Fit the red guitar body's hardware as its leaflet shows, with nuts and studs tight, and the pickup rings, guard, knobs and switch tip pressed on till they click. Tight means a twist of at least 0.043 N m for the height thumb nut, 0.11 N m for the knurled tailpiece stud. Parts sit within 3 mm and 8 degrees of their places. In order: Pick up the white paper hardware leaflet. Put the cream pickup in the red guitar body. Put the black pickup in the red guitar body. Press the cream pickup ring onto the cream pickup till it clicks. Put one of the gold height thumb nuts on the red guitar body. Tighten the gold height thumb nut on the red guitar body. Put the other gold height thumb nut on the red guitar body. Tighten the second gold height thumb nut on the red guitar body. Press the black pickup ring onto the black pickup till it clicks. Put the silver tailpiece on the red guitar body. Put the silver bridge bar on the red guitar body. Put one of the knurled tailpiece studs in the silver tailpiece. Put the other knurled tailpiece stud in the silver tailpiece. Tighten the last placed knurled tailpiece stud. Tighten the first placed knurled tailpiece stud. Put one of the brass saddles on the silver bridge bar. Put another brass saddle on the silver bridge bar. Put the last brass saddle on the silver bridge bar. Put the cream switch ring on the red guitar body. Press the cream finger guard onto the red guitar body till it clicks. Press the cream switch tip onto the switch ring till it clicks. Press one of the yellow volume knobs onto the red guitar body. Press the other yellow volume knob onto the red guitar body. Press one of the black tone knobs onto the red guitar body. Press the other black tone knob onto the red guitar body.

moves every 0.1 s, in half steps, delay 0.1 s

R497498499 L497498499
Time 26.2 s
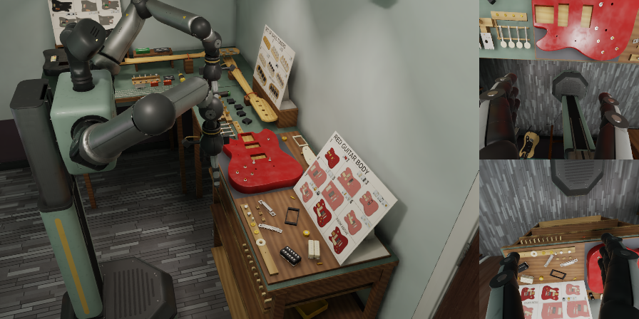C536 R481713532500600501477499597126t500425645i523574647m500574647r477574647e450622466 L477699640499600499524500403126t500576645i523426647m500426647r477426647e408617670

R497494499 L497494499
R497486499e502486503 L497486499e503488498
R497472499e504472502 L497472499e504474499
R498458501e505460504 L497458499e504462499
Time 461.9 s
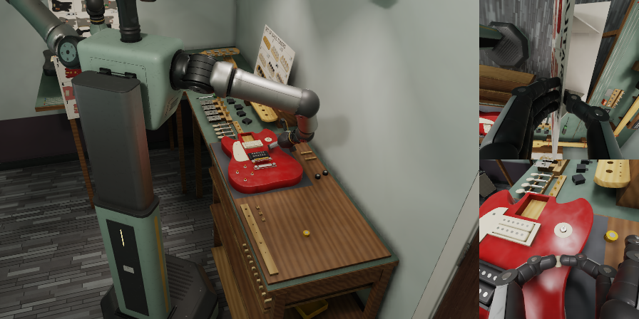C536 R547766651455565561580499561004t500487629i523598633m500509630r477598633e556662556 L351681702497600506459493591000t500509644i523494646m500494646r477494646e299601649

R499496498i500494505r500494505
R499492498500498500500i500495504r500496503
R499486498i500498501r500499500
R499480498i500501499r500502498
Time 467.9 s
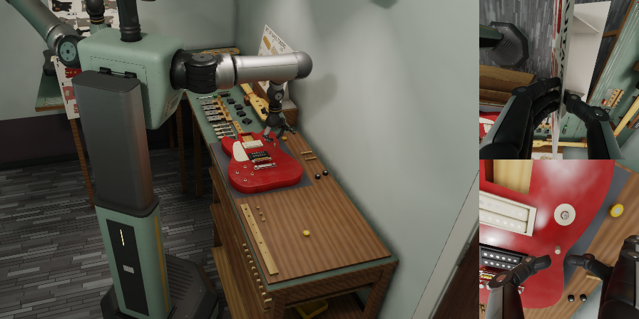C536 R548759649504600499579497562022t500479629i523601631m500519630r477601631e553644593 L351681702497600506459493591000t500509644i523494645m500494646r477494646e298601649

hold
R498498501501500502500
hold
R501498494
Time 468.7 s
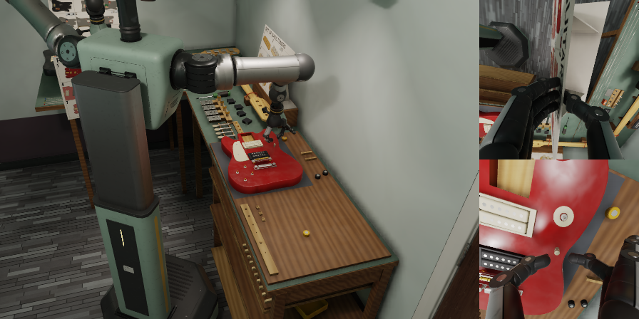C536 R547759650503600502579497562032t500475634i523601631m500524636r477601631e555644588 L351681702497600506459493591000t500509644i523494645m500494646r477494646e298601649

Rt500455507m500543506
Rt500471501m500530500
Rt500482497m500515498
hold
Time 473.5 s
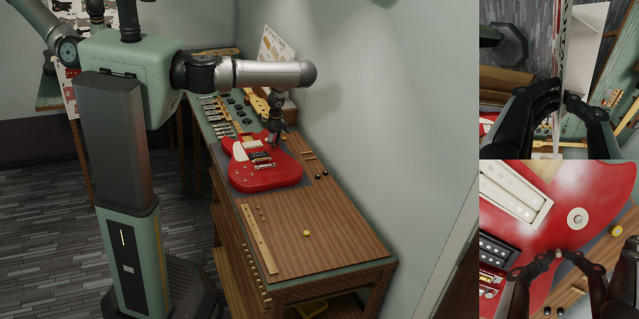C536 R547762648506599509554489584008t500486645i523601631m500511647r477599633e556647582 L351681702497600506459493591000t500509644i523493646m500494646r477494645e299602649

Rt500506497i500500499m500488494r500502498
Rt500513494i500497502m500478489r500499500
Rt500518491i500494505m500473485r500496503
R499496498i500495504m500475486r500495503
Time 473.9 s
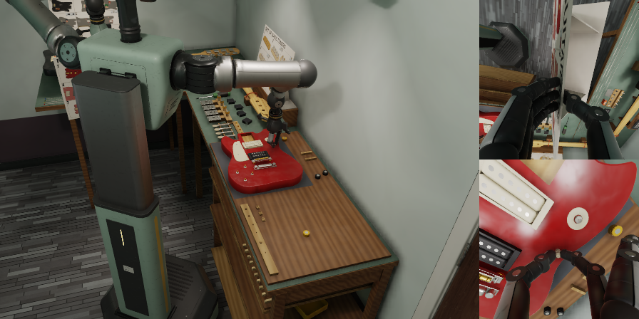C536 R547762648506599509554489584004t500487644i523596635m500508646r477596635e556647582 L351681702497600506459493591000t500509644i523493646m500494646r477494645e299602649

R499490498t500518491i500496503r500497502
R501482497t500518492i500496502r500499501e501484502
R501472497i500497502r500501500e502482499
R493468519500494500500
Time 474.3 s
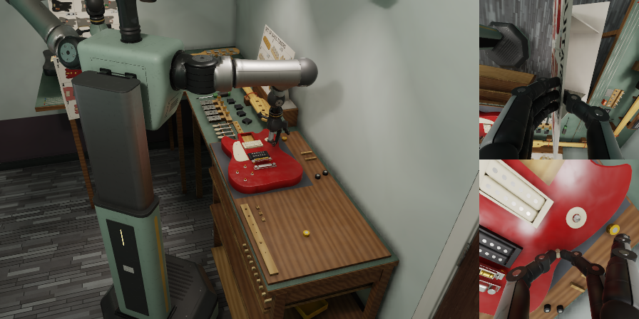C536 R548761648506599509554489584003t500487644i523590639m500508646r477588641e557646582 L351681702497600506459493591000t500509644i523493646m500494646r477494645e299602649

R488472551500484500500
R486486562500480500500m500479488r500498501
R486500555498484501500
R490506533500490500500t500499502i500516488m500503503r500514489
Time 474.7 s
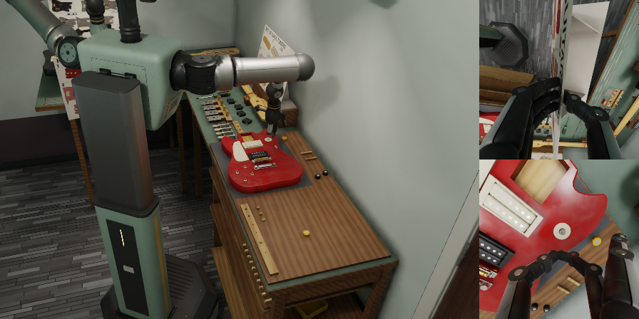C536 R545756658505599510544489589000t500491643i523587641m500503644r477588641e555644588 L351681702497600506459493591000t500509644i523493646m500494646r477494645e299602649

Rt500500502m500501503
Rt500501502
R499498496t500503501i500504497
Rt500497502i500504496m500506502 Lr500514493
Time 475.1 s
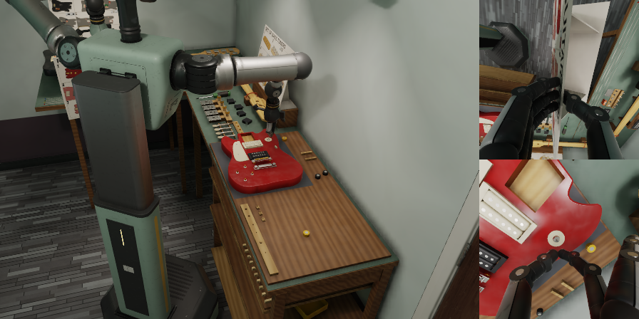C536 R544756661505599510542489590000t500490645i523599632m500505647r477601631e554645592 L351681702497600506459493591000t500509644i523493646m500494646r477494645e299602649

Rt500477507i500502498m500524506
Rt500456506i500502498m500547505
Rt500446500m500559498
Rm500543494
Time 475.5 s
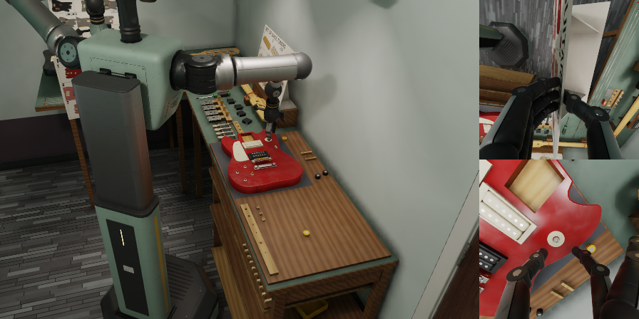C536 R544756662505599510542489590058t500463653i523602629m500539654r477602629e553645593 L351681703497600506459493591000t500509644i523493646m500494646r477494645e299602649

Rt500472493m500525493
Rt500484494
Rt500489495
R501498497t500495497m500500499
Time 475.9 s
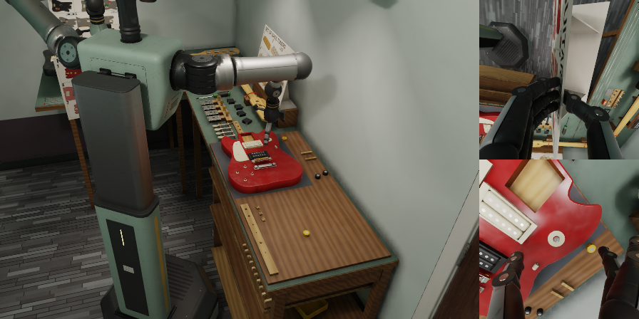C536 R544756661505599510542489590126t500429647i523602629m500572647r477602629e553645592 L351681702497600506459493591000t500509644i523493646m500494646r477494645e299602649

R502490492501502502500t500501499m500496500
R503480483501504504500t500506500m500493500
R505484482504510514500t500509500m500491500
R506494484510518522500t500510500m500490500
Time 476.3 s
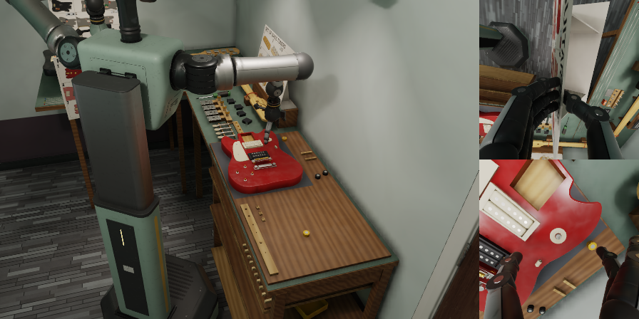C536 R545754660502599510544490589119t500431646i523602629m500567647r477602629e554644590 L351681703497600506459493591000t500509644i523493646m500494646r477494645e299602649

R508500483513522527500t500509500m500490500
R508500483514522529500t500507500m500489500
R507502481517524530500t500506499m500489500
R506504480519524528500t500506499m500489500
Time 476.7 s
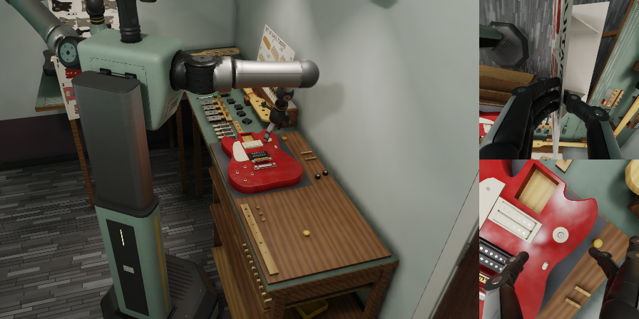C536 R546754657485597521560492580095t500441646i523602629m500554647r477602629e557646579 L351681702497600506459493591000t500509644i523493646m500494646r477494645e299602649

R505504478519524526500t500507499m500489495
R503504479521524525500t500508500m500489491
R503504479523524524500t500508500m500489488
R504504481523524524500t500509497m500490488
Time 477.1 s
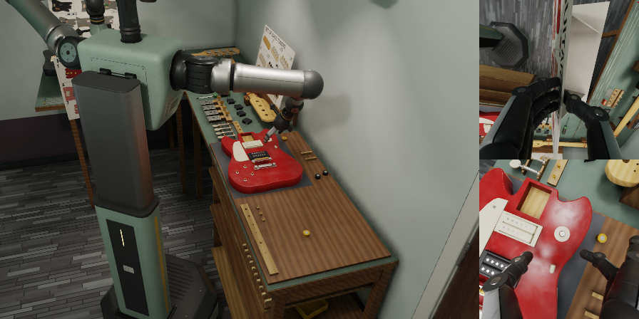C536 R547755653472588538574494567073t500448645i523602629m500538640r477602629e559649564 L351681702497600506459493591000t500509644i523493646m500494646r477494645e299602649

R504504481524526522500t500509494m500490492
R502506482526526521500t500509491m500490496
R501506483525524520500t500509488m500490499
R501506483526524519500t500510489
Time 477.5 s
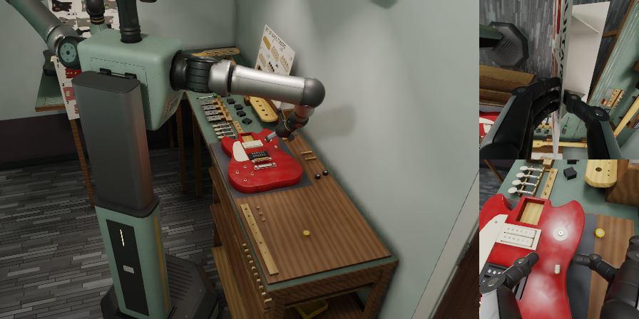C536 R547756650468575558586497551048t500460638i523602629m500526631r477602629e558650552 L351681702497600506459493591000t500509644i523493646m500494646r477494645e299602649

R503510483519518511500t500510492m500495500
R502518482509510506500t500508497m500496500
R501514487t500506499m500497500
R499506496t500505501
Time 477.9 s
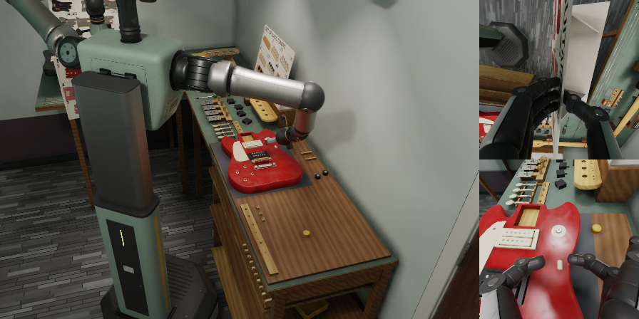C536 R548759646470566569591499541030t500471628i523603629m500519630r477602629e557652548 L351681702497600506459493591000t500509644i523493646m500494646r477494645e299602649

Rt500506501
hold
Rt500505500
Rt500500499m500499499
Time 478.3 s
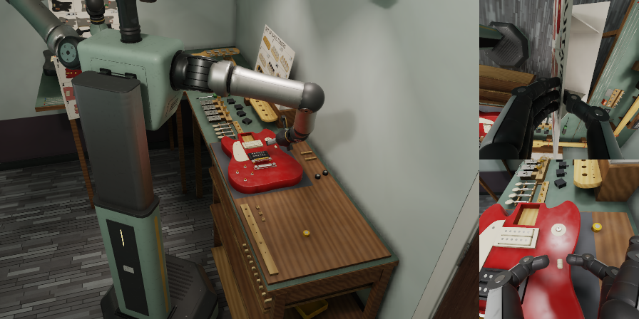C536 R548760646470566569591499541024t500476629i523603629m500518630r477602629e557652548 L351681702497600506459493591000t500509644i523493646m500494646r477494645e299602649

Rt500500499m500499500
Rt500503500
Rt500504499i500498502m500494498r500498502
Rt500501500i500501500m500500501r500500499
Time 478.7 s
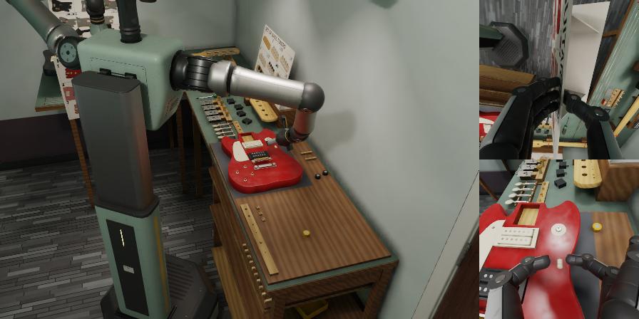C536 R548760646470566569591499541021t500479629i523602629m500517630r477602629e557652548 L351681702497600506459493591000t500509644i523493646m500494646r477494645e299602649

Rt500501500m500502501
Rm500503501r500501499
hold
R501506494502504499500r500503498
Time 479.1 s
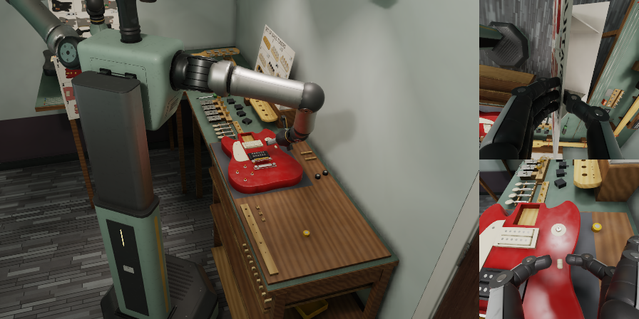C536 R548760646470566569591499541019t500480629i523602630m500517631r477599632e557652548 L351681702497600506459493591000t500509644i523493646m500494646r477494645e299602649

R503516493502508499500r500503497
R503520493r500502498
R501520497r500501499
R499516498
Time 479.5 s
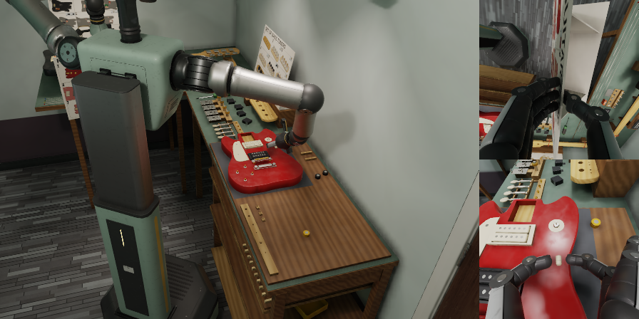C536 R549763646472565570593498538019t500481629i523602630m500517631r477603629e557654549 L351681702497600506459493591000t500509644i523493646m500494646r477494645e299602649

R499512498
R499506498
hold
hold
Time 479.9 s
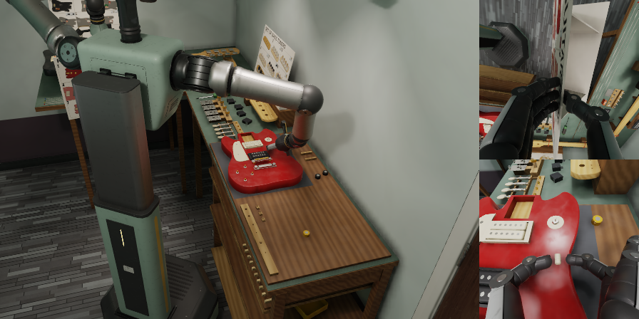C536 R549766646472565570592498538019t500481629i523602630m500517631r477603629e557655550 L351681702497600506459493591000t500509644i523493646m500494646r477494645e299602649

hold
R499500498
R499502498
R499502498
R499502498
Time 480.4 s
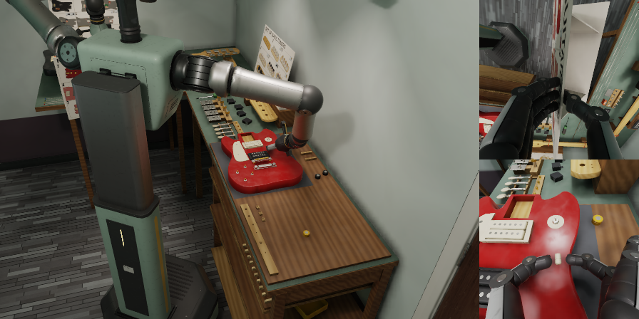C536 R549766646472565570592498538019t500481629i523602630m500517631r477603629e557656551 L351681702497600506459493591000t500509644i523493646m500494646r477494645e299602649

R501504497
R499498498
hold
hold
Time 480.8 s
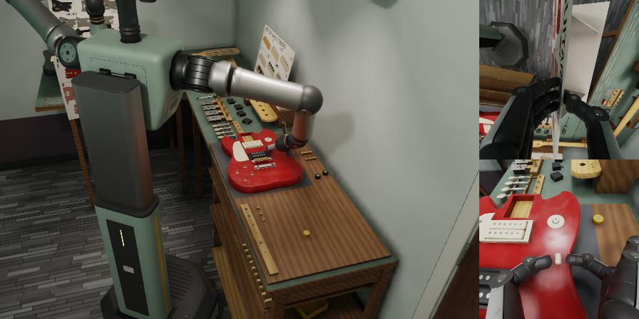C536 R549766646472565570592498538019t500481629i523602630m500517631r477603629e557656551 L351681702497600506459493591000t500509644i523493646m500494646r477494645e299602649

R501498497
hold
hold
Rt500501500i500501499m500499500
Rt500504500m500496500
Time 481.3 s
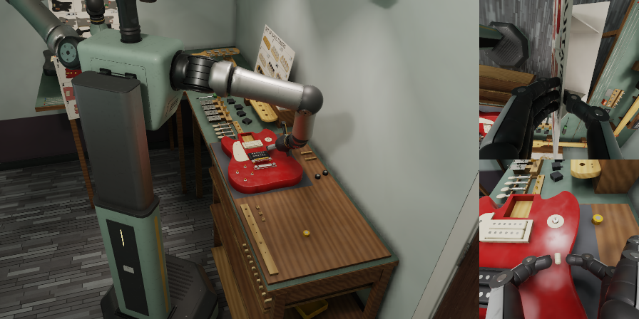C536 R549766646472565570592498538019t500481629i523602630m500517631r477603629e557656551 L351681702497600506459493591000t500509644i523493646m500494646r477494645e299602649

Rt500505500m500495500
Ri500501499m500495500
Rt500504500m500495500
Rt500503500m500495500
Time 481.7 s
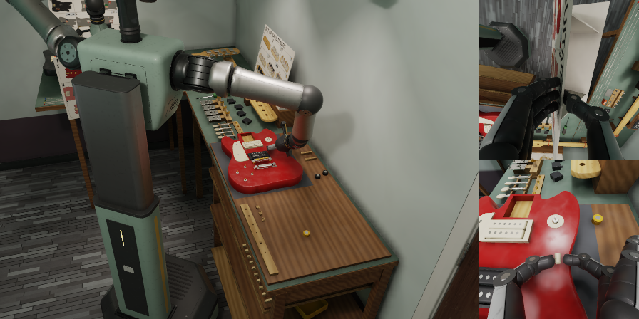C536 R549766646472565570592498538010t500485629i523601630m500512631r477603629e557656551 L351681702497600506459493591000t500509644i523493646m500494646r477494645e299602649

Rt500503500m500495500
Rt500504500m500495500
Rt500500499m500498498
Rt500501498i500499501m500496497r500495504
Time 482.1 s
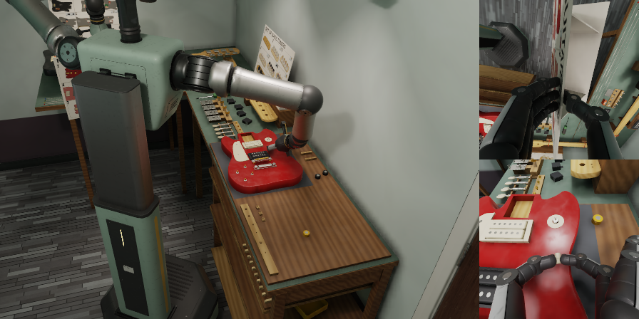C536 R549766646472565570593498538004t500487630i523601631m500509632r477603629e557656551 L351681702497600506459493591000t500509644i523493646m500494646r477494645e299602649

Ri500497503m500498497r500494505
R499498498498502501500t500503499i500496503m500497499r500494505
R499498498r500494505
R499494498i500497502r500494504
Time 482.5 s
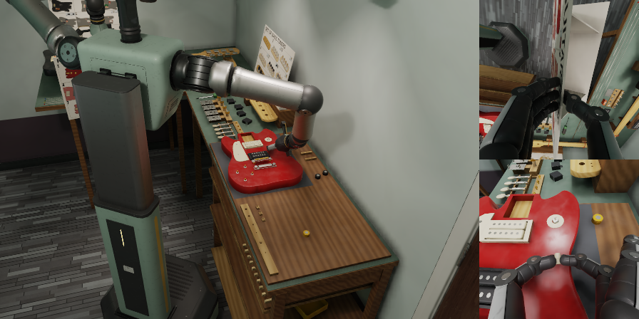C536 R549766646473566570593499537004t500487629i523597634m500508630r477597634e557656551 L351681702497600506459493591000t500509644i523493646m500494646r477494645e299602649

R499490498t500502499i500496503r500496503
R499484498i500495503m500496498
R500480500
R499484503483496492500 Lt500478488i500514493m500515492r500513494
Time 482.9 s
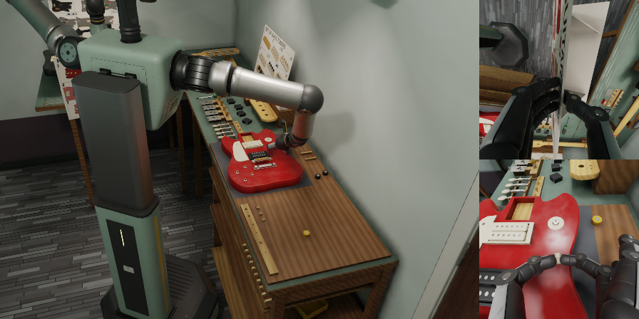C536 R549764646473566570593499537004t500487629i523592637m500509631r477592637e557655549 L351681702497600506459493591000t500509644i523493646m500494646r477494645e299602649

R497494502460492483500
R495496503445488474500
R494498506434486469500i500499501m500495498r500499501
R497498507428484463500t500503498i500497502m500495497r500498501
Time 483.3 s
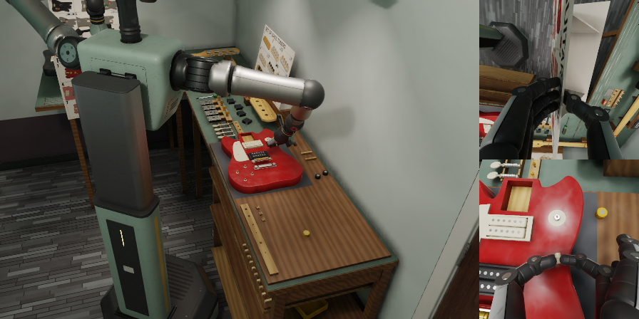C536 R549763646480587545590499543004t500487629i523591638m500508631r477592638e558652553 L351681702497600506459493591000t500509644i523494646m500494646r477494646e299602649

R499498506425484458500i500496503m500495497
R499496506426484456500t500504498i500494504m500494497r500497502
R495496508428484456500i500493504r500494503
R494498506431484457500i500494503r500493504e407518704
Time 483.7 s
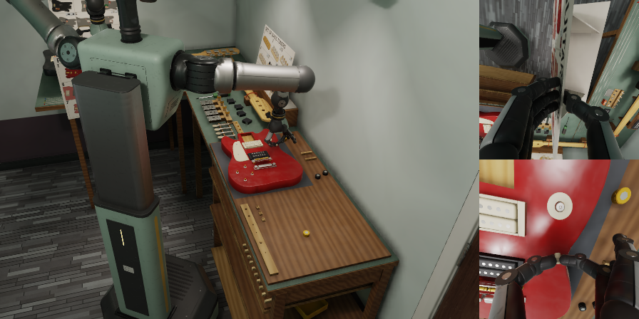C536 R549764647502600500585499552003t500487629i523587640m500508631r477590639e555653584 L351681702497600506459493591000t500509644i523494646m500494646r477494646e299602649

R493500504437486458500i500495503e382514689
R494498502446488461500i500495502r500494503e369514662
R498498501469492475500
R498504501
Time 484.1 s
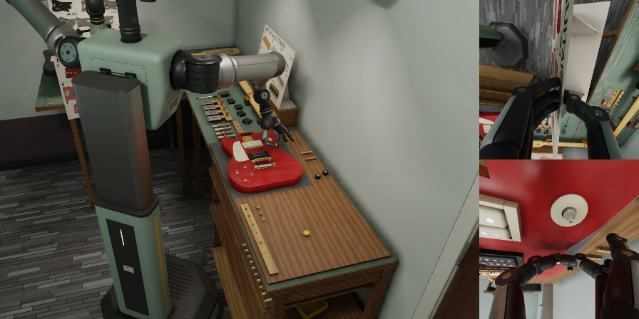C536 R549763648534584457579499561003t500487629i523579645m500508631r477581644e534656621 L350681703497600506459493591000t500509644i523494646m500494646r477494646e299602649

R503508493498500497500r500498501
R503504493t500502499i500503499m500496498r500502499
Ri500507497r500506497
Ri500509496r500508496
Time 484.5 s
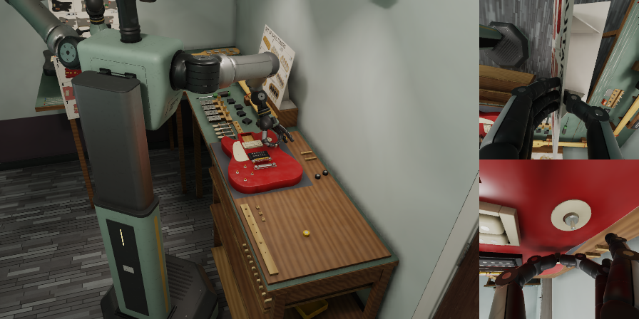C536 R549764647536582455579499562003t500487629i523578645m500508631r477579644e529658625 L351681702497600506459493591000t500509644i523494646m500494646r477494646e298602649

Ri500508496r500507496
R499502498
R501506497i500503498r500504498
R502506496
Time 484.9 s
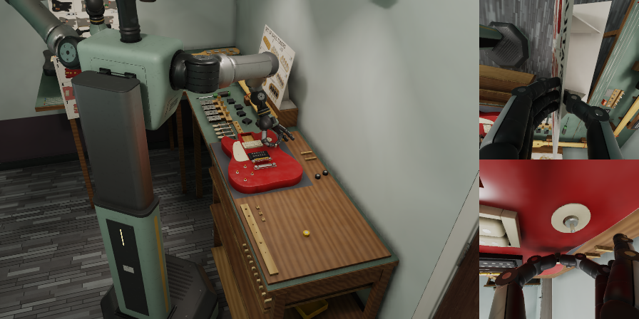C536 R549765648536582455579499562003t500487629i523588640m500508631r477588640e529658625 L350681703497600506459493591000t500509644i523494646m500494646r477494646e299602649

R501506497e489504509
R501498497i500501499r500501499e497502502
Rr500502498
hold
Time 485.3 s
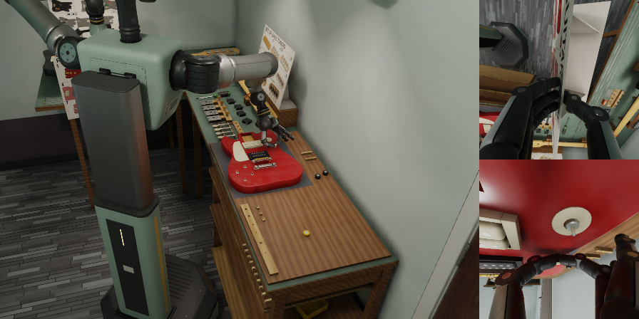C536 R549765648536582456579499562003t500487629i523589639m500508631r477591639e528658626 L350681702497600506459493591000t500509644i523494646m500494646r477494646e299602649

Rr500499501
hold
hold
Rt500501499m500498499r500499500
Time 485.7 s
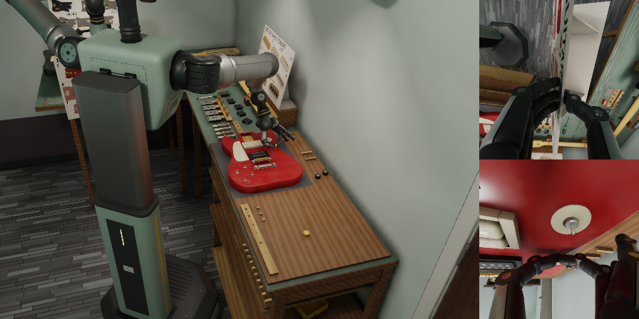C536 R549765647536582456579499562003t500487629i523590639m500508631r477591639e529658626 L351681702497600506459493591000t500509644i523494646m500494646r477494646e299602649

Rt500500499m500499500r500501499
Rt500499500m500501500
hold
Rt500498500m500502500r500501499
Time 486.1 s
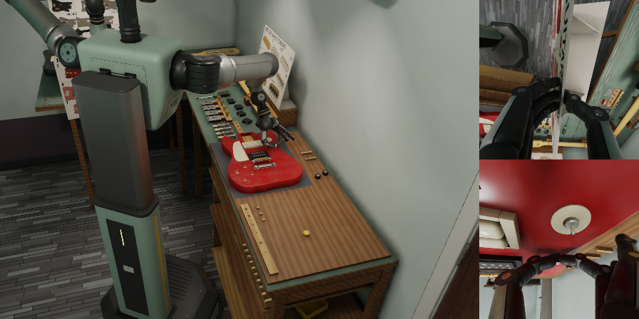C536 R549765648536582456579499562004t500487629i523590639m500508631r477591638e529658626 L350681702497600506459493591000t500509644i523494646m500494646r477494646e299602649

Rt500497500i500503498m500505500r500504497
Rt500494500i500508495m500508500r500507495
Rt500493500i500509493m500508500r500508494
Rt500496500i500508494r500507495
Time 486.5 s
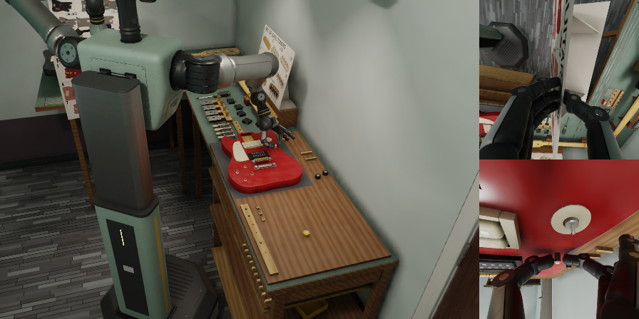C536 R549765648536582456579499562014t500483629i523596635m500514631r477596635e529658626 L350681702497600506459493591000t500509644i523494646m500494646r477494646e299602649

Ri500504496r500505496
hold
Ri500504496
Ri500504496
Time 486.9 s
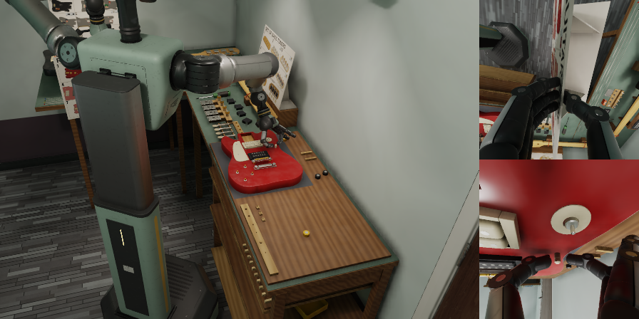C536 R549765648536582456579499562021t500480629i523598633m500518631r477602630e529658626 L350681702497600506459493591000t500509644i523494646m500494646r477494646e299602649

Ri500504496
R501494497
R501486497
R501480497
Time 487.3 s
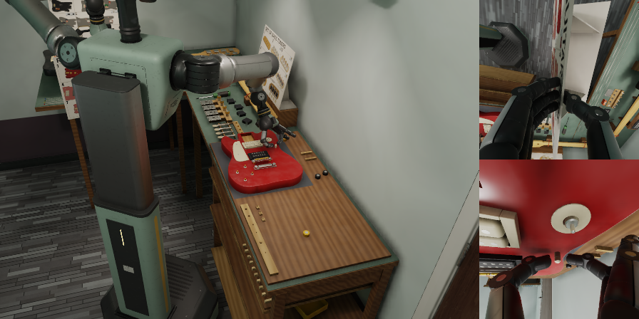C536 R549764648536582456579499562021t500480629i523598633m500518631r477602630e529658626 L350681702497600506459493591000t500509644i523494646m500494646r477494646e299602649

R501476494i500504496
R504474495511494510500e533460478
R504476495528482525500e579440427
R506480491543474536500e603432380
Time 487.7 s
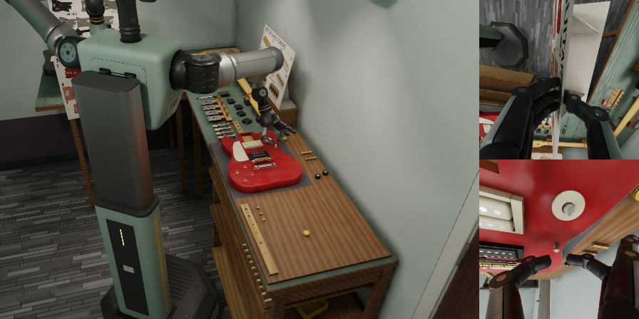C536 R549759648534586462576499564021t500480629i523598633m500518631r477602630e533652623 L350681703497600506459493591000t500509644i523494646m500494646r477494646e299602649

R505480490552470547500i500504496e606446340
R503480491554468550500
R503480493555470548500
R503480498547474539500
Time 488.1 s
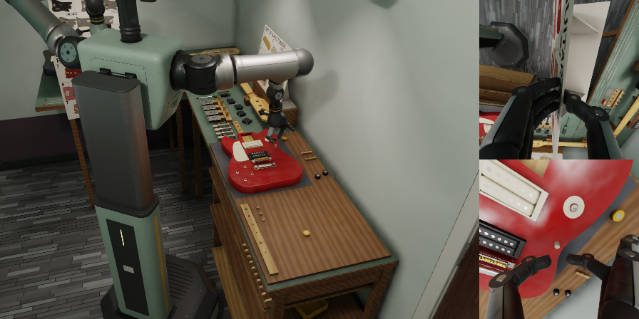C536 R549756647506600501561495579021t500480629i523598634m500518631r477602630e554641591 L351681702497600506459493591000t500509644i523494646m500494646r477494646e298602649

R503486498527484523500i500504496
R502494499511494510500
hold
hold
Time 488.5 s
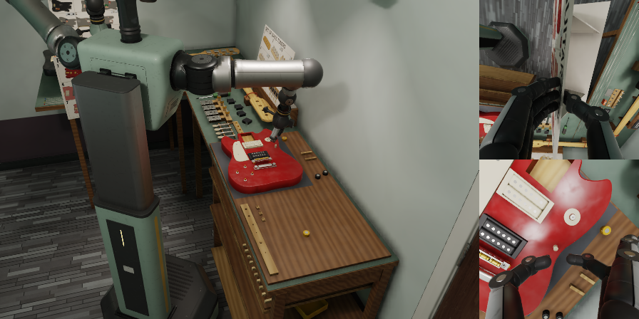C536 R549754647491598518553490584021t500480629i523597634m500518631r477602630e559642572 L351681702497600506459493591000t500509644i523494646m500494646r477494646e299602649

Rt500500501m500501500
Rt500493508i500504497m500508507
Rt500477516m500526516
Rt500457516m500539515
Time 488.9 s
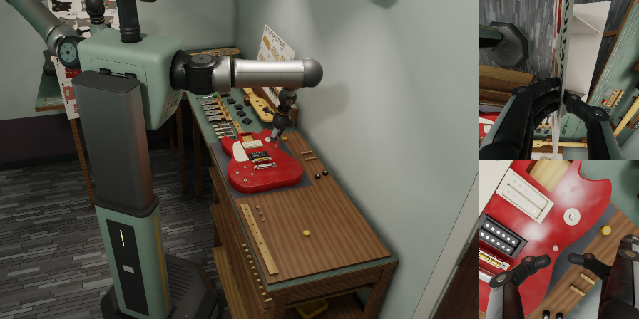C536 R549754647491598518554489584030t500476634i523598633m500523636r477602630e559642571 L351681702497600506459493591000t500509644i523494646m500494646r477494646e299602649

Rt500456509i500504496m500542508
Rt500466501m500529501
Rt500481497i500504497m500517498
Ri500503498
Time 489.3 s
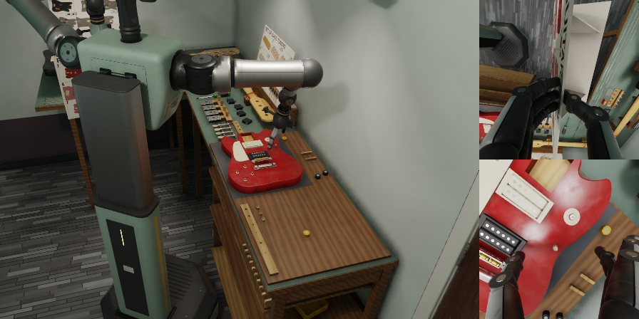C536 R549754647491598518554490584122t500430647i523599632m500569648r477602630e559642571 L351681702497600506459493591000t500509644i523494646m500494646r477494646e299602649

Ri500503497
R499496498t500500499m500499499
R499490498t500505500m500495500
R499484498t500508500m500492500
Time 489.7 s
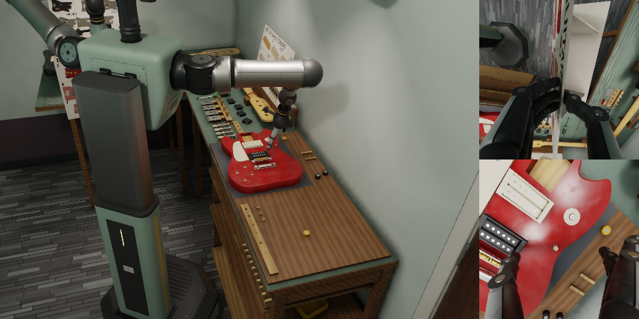C536 R549754647491598518554489584126t500427645i523600631m500572647r477602630e559642571 L351681702497600506459493591000t500509644i523494646m500494646r477494646e299602649

R498494494t500510500m500490500
R497508492t500510500m500490500
R497516492t500508500m500490500
R499514496t500506500m500489500
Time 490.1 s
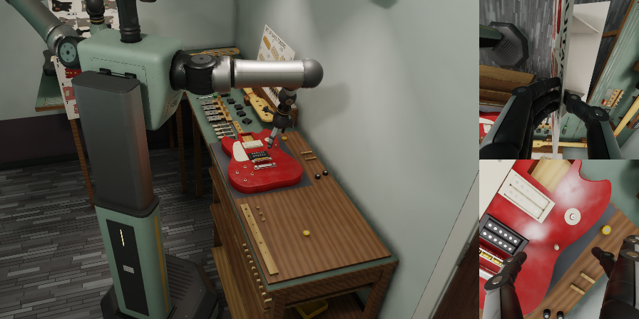C536 R549754646491598518554490584104t500438646i523600632m500559647r477602630e559642570 L351681702497600506459493591000t500509644i523494646m500494646r477494646e299602649

R499508498t500506499m500489499
Rt500506499m500489500
Rt500507499m500489500
Rt500508500m500489500
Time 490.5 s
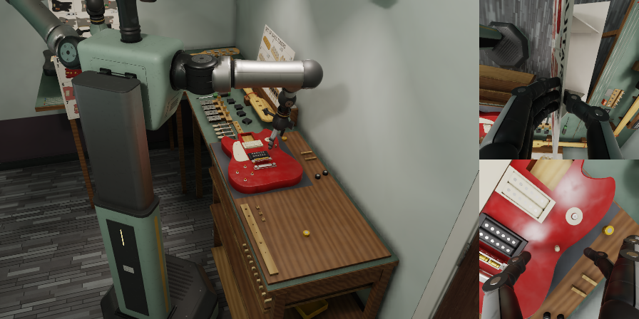C536 R549756646491598518554490584084t500445645i523600632m500546647r477602630e559643571 L351681702497600506459493591000t500509644i523494646m500494646r477494646e299602649

Rt500509500m500489500
Rt500509500m500489500
Rt500509500m500488500
Rt500509500m500488500
